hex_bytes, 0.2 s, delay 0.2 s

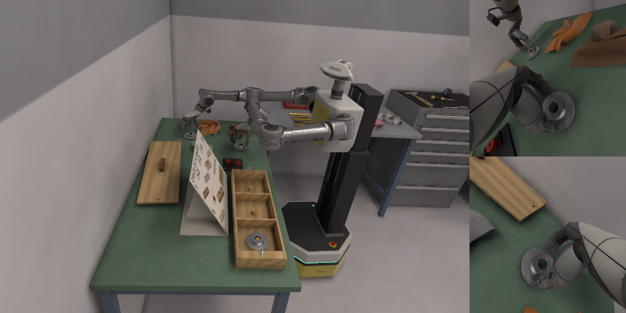R -225 826 1681, 0 100 0, -96 0 -27, 64, tips 12 11 134, 26 91 135, 6 91 135, -10 43 71. L 93 825 1579, 0 100 0, 95 0 -32, 65, tips 12 -10 134, 26 -91 136, 7 -91 136, -11 -44 71. Base. Camera 866, 4 51 86, 100 -7 0

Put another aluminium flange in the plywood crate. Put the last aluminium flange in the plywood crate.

7F980182880080080061C80080080080080080080080080080080080080380182A800800800604800800800800800800800800800800800800800800800
